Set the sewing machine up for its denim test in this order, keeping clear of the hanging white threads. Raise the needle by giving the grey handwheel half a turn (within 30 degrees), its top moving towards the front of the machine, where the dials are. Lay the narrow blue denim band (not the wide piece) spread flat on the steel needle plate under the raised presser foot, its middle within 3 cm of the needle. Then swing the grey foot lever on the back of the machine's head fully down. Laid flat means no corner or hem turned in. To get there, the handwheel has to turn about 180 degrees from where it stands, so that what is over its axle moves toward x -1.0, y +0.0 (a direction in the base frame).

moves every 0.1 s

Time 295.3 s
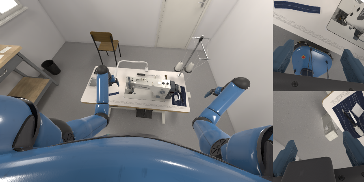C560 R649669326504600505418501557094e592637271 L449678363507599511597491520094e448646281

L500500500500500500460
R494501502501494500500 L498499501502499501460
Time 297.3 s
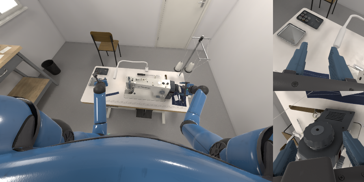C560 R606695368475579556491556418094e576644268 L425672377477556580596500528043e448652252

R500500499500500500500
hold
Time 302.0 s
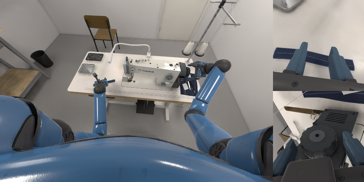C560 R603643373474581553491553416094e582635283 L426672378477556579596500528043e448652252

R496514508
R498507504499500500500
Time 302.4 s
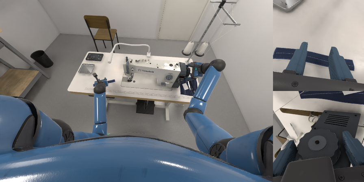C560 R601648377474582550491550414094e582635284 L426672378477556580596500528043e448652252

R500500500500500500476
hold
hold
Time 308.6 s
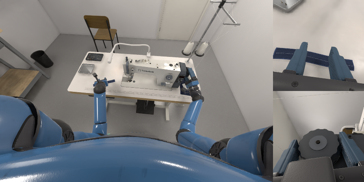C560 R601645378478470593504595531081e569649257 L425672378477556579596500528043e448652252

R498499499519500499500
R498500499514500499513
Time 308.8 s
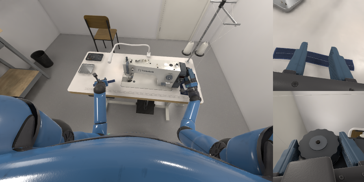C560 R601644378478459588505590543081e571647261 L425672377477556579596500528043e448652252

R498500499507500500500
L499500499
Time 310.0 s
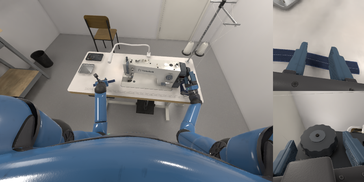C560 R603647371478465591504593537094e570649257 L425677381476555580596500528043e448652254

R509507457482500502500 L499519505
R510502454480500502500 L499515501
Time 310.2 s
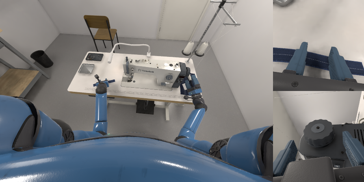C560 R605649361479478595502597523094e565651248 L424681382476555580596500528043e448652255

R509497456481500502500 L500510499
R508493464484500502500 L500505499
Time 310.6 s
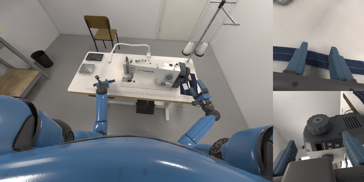C560 R608646346480499598499600501094e558652239 L424682382476554581596500528043e448652255

R500499497
hold
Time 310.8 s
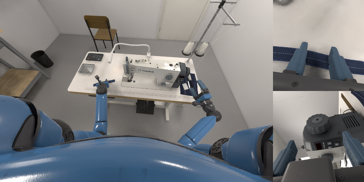C560 R608646346480500598499600500094e557652239 L424682382476554581596500528043e448652255

hold
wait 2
R499499502
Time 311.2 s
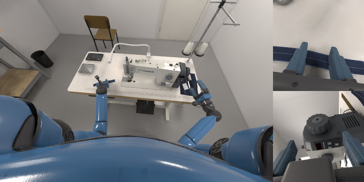C560 R608646346480500598499600500094e558652239 L424682382476554581596500528043e448652255

hold
hold
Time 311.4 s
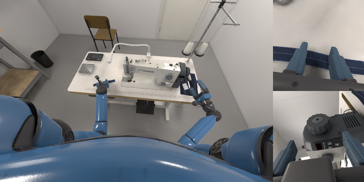C560 R608646347480500598499600500094e558652239 L424682382476554581596500528043e448652255

hold
L500504500
L500503500498500500490
L500503500498500500490
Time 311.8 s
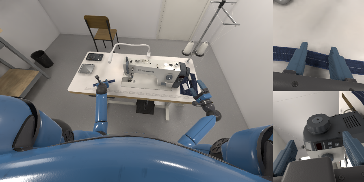C560 R608646347480500598499600500094e558652239 L424682382476555580596500528043e448652255

L500503500499500500490
hold
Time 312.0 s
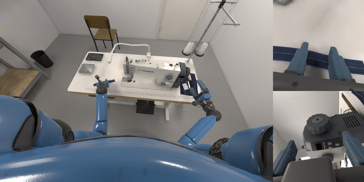C560 R608646346480500598499600500094e558652239 L424682382476555580596500528034e448652255

L500503499499500500490
L500503499499500500490
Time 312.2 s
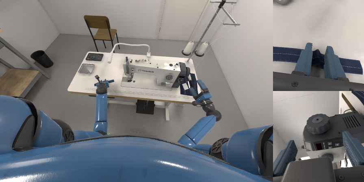C560 R608646346480500598499600500094e558652239 L424682382476555580596501528027e448652255

L500503499499500500490
L500503499499500499490
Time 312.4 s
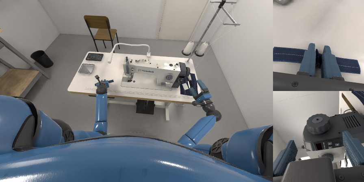C560 R608646346480500598499600500094e558652239 L424682382476555580596501528017e448652255

L500503499499500499493
L499503499499500500500
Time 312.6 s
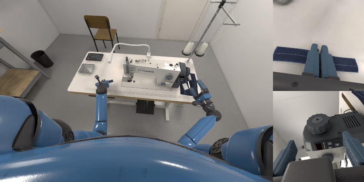C560 R608646346480500598499600500094e558652239 L424682382477555580596500528005e448652255

L499503500499500500497
hold
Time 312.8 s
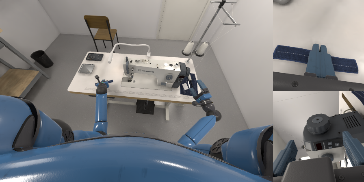C560 R608646346480500598499600500094e558652239 L424682382476555580596500528002e448652255

L500502499
L502498495
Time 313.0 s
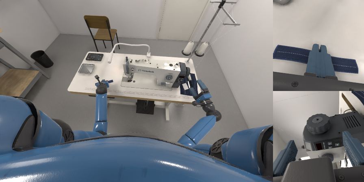C560 R608646346480500598499600500094e558652239 L424682382476555580596500528002e448652255

L504493490499501500500
L511491479500502500500
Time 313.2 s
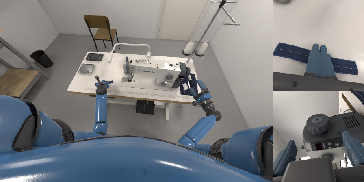C560 R608646346480500598499600500094e558652239 L425681379477556580596500528002e448652253

L517492472500503500500
L512495480
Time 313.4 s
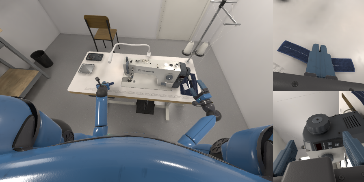C560 R608646346480500598499600500094e558652239 L429679373479556580597500526002e449652246

hold
L500500500
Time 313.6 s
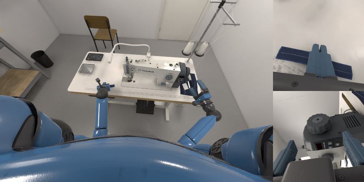C560 R608646347480500598499600500094e558652239 L430679372479555580597500525002e449652245

hold
L500500500
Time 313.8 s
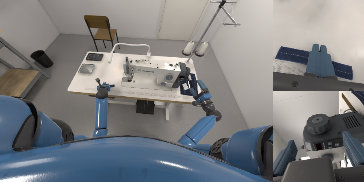C560 R608646346480500598499600500094e558652239 L430679372479556580597500525002e449652245

R500499499
hold
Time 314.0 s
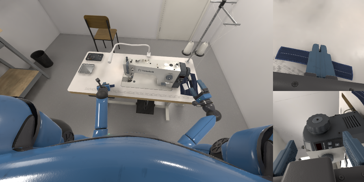C560 R608646346480500598499600500094e558652239 L430679372479556580597500525002e449652245

hold
hold
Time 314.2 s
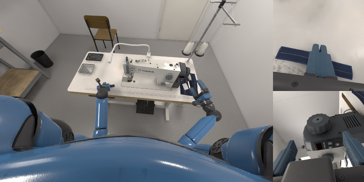C560 R608646346480500598499600500094e558652239 L430679372479556580597500525002e449652245

L516499488500504500500
L532498477501508500500
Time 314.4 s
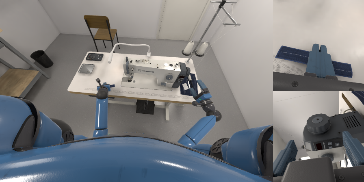C560 R608646346480500598500600500094e558652238 L433679369481556581597500523002e449652242

L540498478502510500500
L543498485503511501500
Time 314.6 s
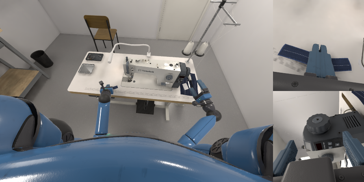C560 R608646346480500598499600500094e558652239 L441678365487555583599500516002e449651236

L544499493504511501500
L543500499505512500500
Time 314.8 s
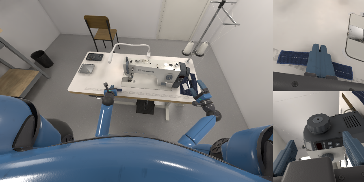C560 R608646346480500598499600500094e558652239 L451678363493552585600501508002e447651233

L542502504504511499500
L541502509504510499500
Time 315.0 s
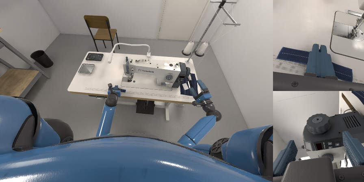C560 R608646346480500598499600500094e558652239 L458678363498550587600501501002e446651233

L540501514504508499500
L538502518504506500500
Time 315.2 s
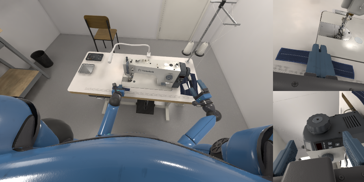C560 R608646346480500598499600500094e558652239 L469679366505546588600500494002e446651237

L533504524504504500500
L528504527503502499500
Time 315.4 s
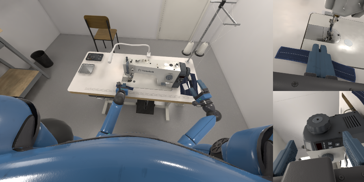C560 R608646346480500598499600500094e558652239 L476679371508543590600501491002e447652243

L520504525502501499500
L512504520
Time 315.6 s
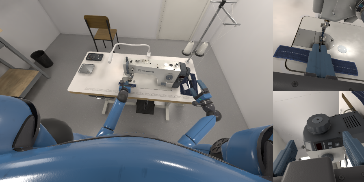C560 R608646346480500598499600500094e558652239 L481680377509542590600500490002e449652249

L505505510
L501505502500500500540
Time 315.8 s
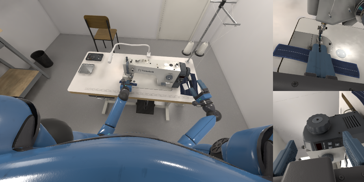C560 R608646346480500598499600500094e558652239 L482681380509542590600500490002e450652251

L499504499500500500540
L499503499499500500540
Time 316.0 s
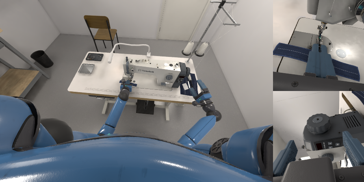C560 R608646346480500598499600500094e558652239 L482682380509541591600500490009e450652252

L499503500499500500536
hold
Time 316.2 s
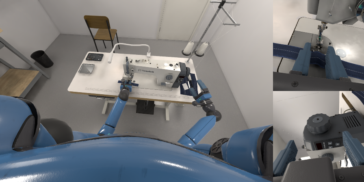C560 R608646346480500598499600500094e558652239 L482682380509541591600500490038e450652252

hold
hold
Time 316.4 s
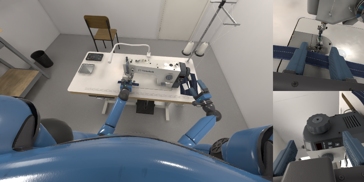C560 R608646346480500598499600500094e558652239 L482682380509541591600500490044e450652252

hold
L500503499499500501496
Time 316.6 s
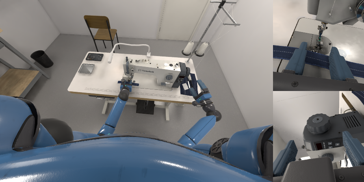C560 R608646346480500598499600500094e558652239 L482682380509541591600500490045e450652252

hold
L500503499499500500495
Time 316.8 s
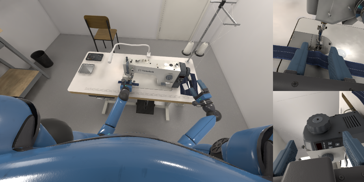C560 R608646346480500598499600500094e558652239 L483682380509541591599501490040e450652252

hold
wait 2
L499503503
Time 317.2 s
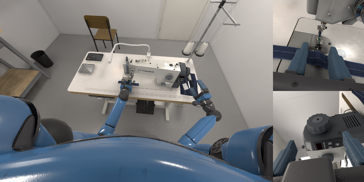C560 R608646346480500598499600500094e558652239 L483682380509541591599500490040e450652252

L500503507
L500503510
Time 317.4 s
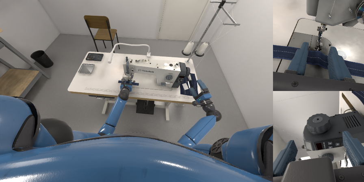C560 R608646346480500598499600500094e558652239 L483682382509541591599500490040e450652253

L500503512
L500503513
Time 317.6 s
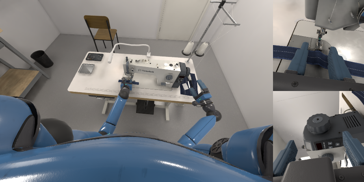C560 R608646346480500598499600500094e558652239 L483682384509541591599500490040e451652256

L500503513
L500503511
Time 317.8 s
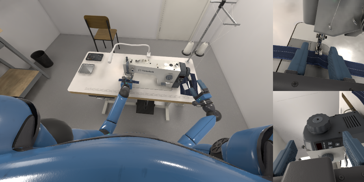C560 R608646346480500598499600500094e558652239 L483682387509541591599500490040e452651258

L500503508499500500509
L500503504
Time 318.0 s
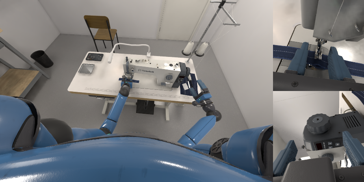C560 R608646346480500598499600500094e558652239 L483682389509541591599500490040e452651260

L499503501
L499503500
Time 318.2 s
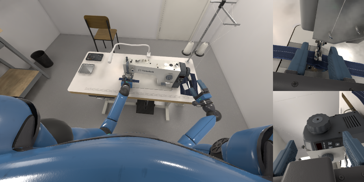C560 R608646346480500598499600500094e558652239 L483682389509541591599500490041e453651261

hold
hold
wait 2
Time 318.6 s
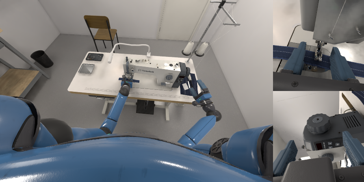C560 R608646346480500598499600500094e558652239 L483682390509541591599500490049e453651261

L499499498
L498494495
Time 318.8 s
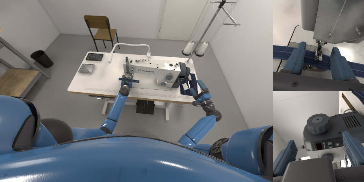C560 R608646346480500598499600500094e558652239 L483681389509542590599500490049e452651260

L496491487
L492491478498499499500
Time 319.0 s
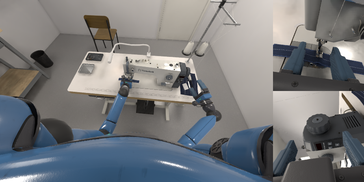C560 R608646346480500598499600500094e558652239 L482679385509542590599500490049e452651257

L485487475493495494500
L478482478487491487460
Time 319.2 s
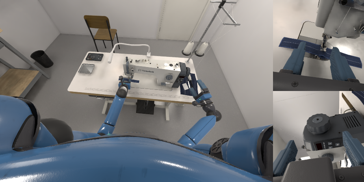C560 R608646346480500598499600500094e558652239 L479677381508546589600496493049e450652253

L475477485483490482460
L475473493480491480460
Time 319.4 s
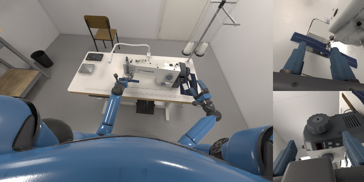C560 R608646346480500598499600500094e558652239 L474672377508555583598482502049e450652252

L477467502480494478500
L480463509480496477460
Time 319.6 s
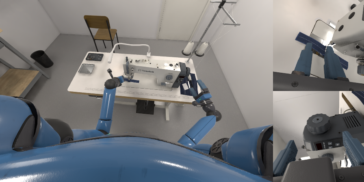C560 R608646346480500598499600500094e558652239 L469665377514565574594467511026e450651258

L484459517480500477500
L488456523481503476500
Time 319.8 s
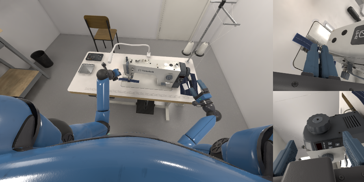C560 R608646346480500598499600500094e558652239 L465654382530573561585450518008e449649271

L494455528483506475500
L500456531485509475500
